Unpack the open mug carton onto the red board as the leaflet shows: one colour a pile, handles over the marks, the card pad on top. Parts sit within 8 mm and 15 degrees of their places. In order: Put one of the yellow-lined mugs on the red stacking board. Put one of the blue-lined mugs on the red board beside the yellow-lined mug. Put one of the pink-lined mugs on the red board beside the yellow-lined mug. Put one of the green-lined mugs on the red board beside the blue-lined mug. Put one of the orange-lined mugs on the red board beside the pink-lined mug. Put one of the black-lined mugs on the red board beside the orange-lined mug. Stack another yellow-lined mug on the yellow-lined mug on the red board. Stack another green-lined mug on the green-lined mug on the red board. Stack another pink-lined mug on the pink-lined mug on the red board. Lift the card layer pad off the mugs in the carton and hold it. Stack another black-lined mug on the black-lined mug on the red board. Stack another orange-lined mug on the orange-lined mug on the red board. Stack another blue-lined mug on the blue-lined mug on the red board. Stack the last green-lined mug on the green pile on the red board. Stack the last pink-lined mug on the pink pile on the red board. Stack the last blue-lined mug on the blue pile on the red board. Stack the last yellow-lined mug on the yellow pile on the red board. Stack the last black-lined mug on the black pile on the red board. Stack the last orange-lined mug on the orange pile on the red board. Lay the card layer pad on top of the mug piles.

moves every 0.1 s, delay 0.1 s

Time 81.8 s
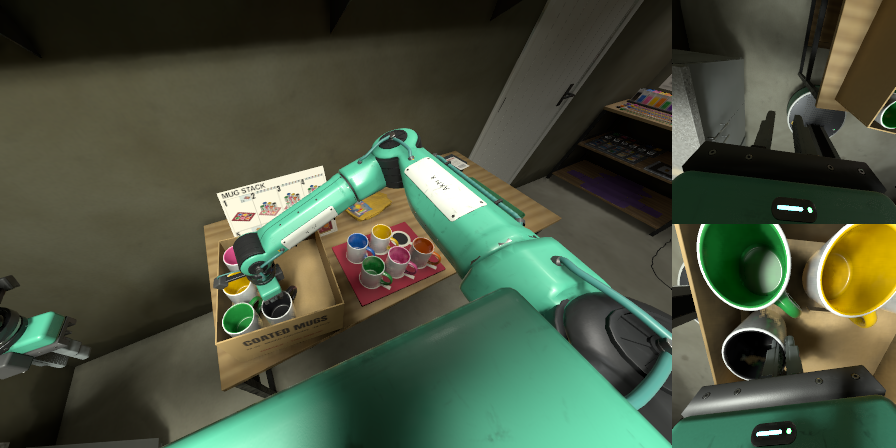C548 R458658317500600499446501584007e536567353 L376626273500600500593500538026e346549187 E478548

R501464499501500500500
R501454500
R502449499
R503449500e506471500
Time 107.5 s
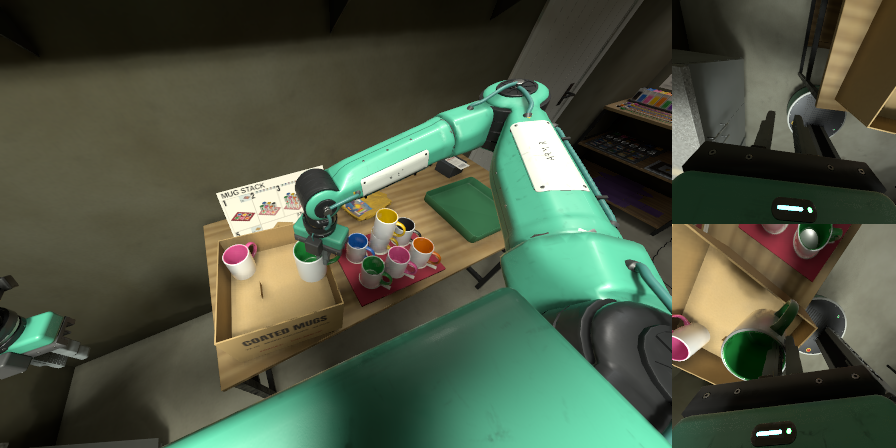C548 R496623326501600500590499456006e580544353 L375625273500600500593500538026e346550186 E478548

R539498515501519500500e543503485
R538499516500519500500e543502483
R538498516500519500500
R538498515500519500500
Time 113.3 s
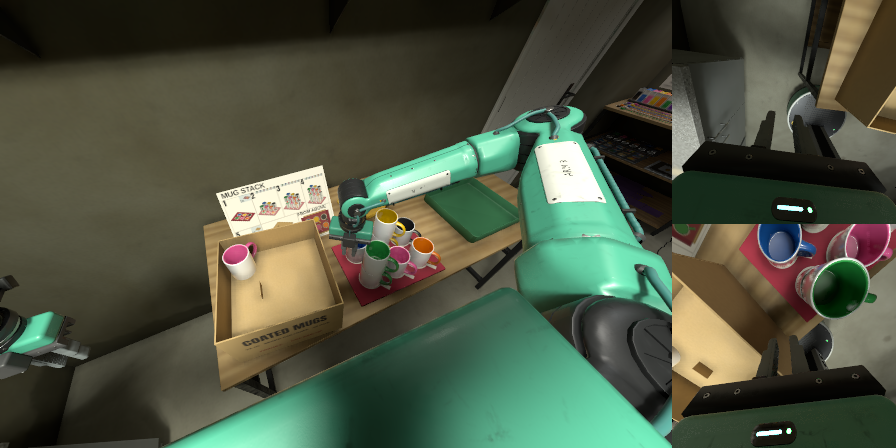C548 R512643344500600499598500482017e599553347 L375626273500600500593500538026e345550187 E478548

R483499499500481500500
R483500500500481500500
R482500500500481501500
R482499499500481501500
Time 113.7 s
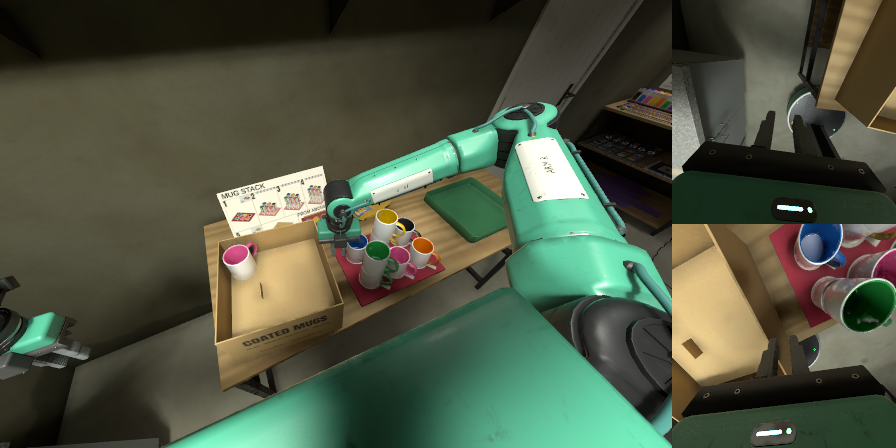C548 R503644344500600500599500514017e590553351 L375626273500600500593500538026e345550187 E478548

R483499499500480500500
R482499499500480500500e478497505
R482499499501481500500 Le500500503
R482499499501481500500
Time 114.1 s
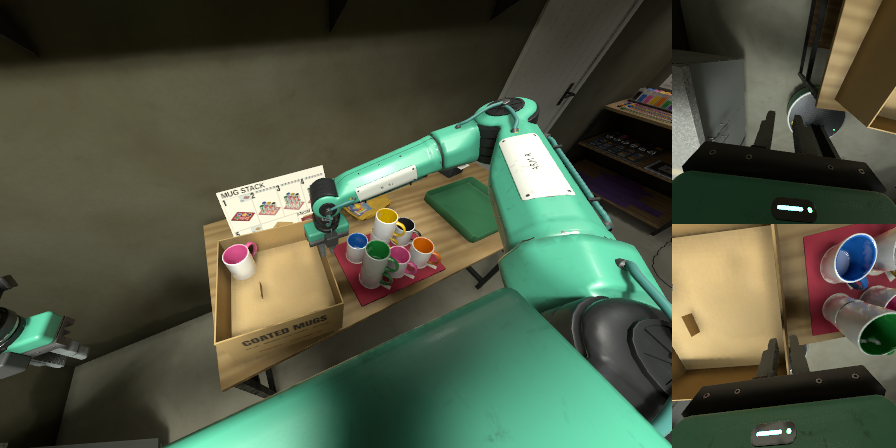C548 R495642344500600499591500542017e582551353 L375625273500600500593500538026e345549186 E478548

R482499500500481500500
R483501499500481500500
R483499500500481501500
R483499499500480501500
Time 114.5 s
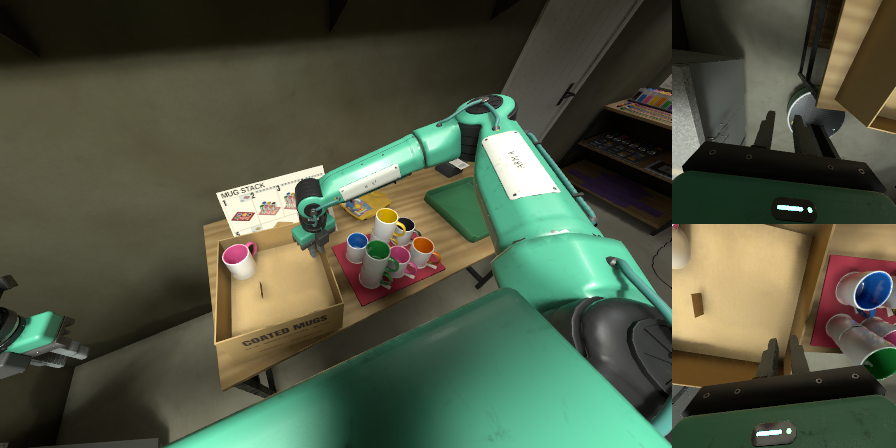C548 R488643345500600500578500563017e573551355 L375625273500600500593500538026e346549187 E478548

R482499499500480500500
R482499499500481500500
R482500500500481500500
R483500500500481500500
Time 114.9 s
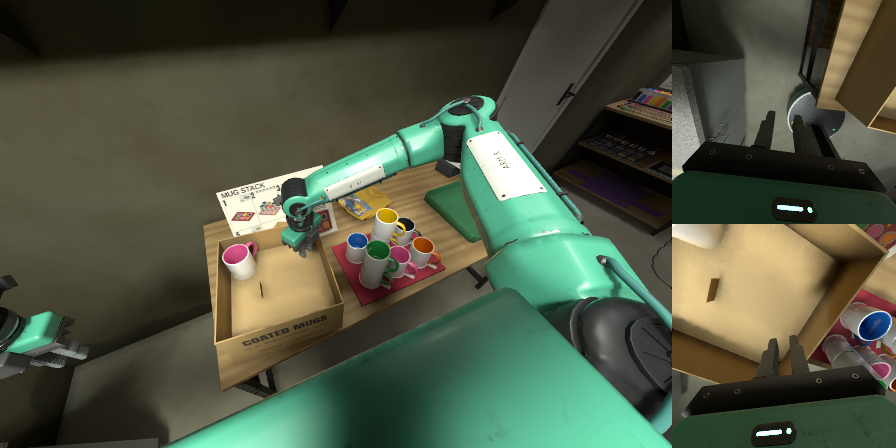C548 R479643345500600499554501584017e565552356 L375625273500600500593500538026e346549187 E478548

R483499500501480500500
R483499499501480501500
R483499499500481501500
R483499500500481500500
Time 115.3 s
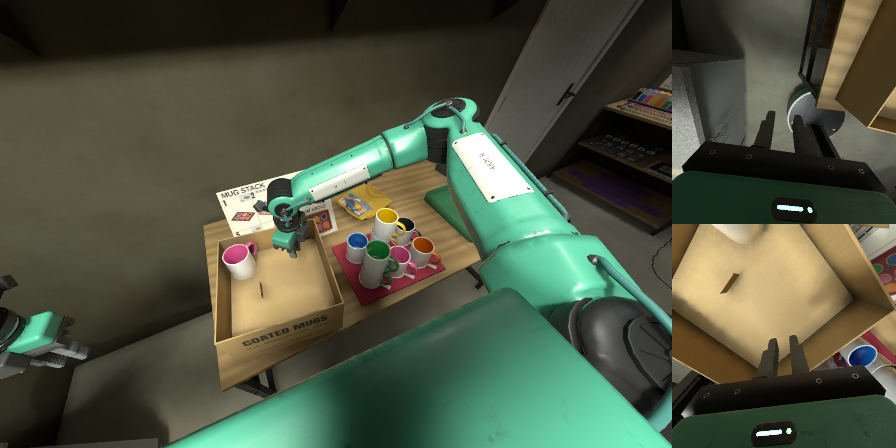C548 R471643345500600499527500596017e558553356 L375625273500600500593500538026e346549187 E478548

R482499500500481500500
R482500499500481500500e481502499
R483500499500480500500e481501498 Le499498502
R483499499500480501500e481502498
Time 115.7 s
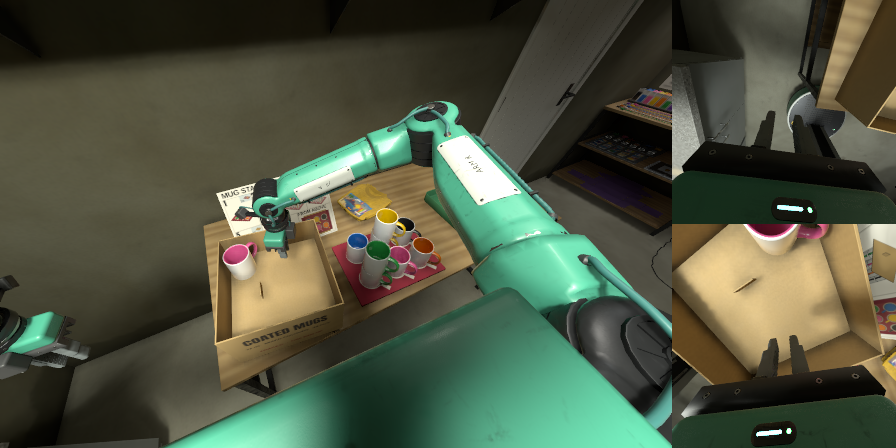C548 R463644345501600499498501600017e550555355 L375626273500600500593500538026e346550187 E478548

R483499500500481501500
R482498500501481500500
R483499500501481500500
R483499499500481500500
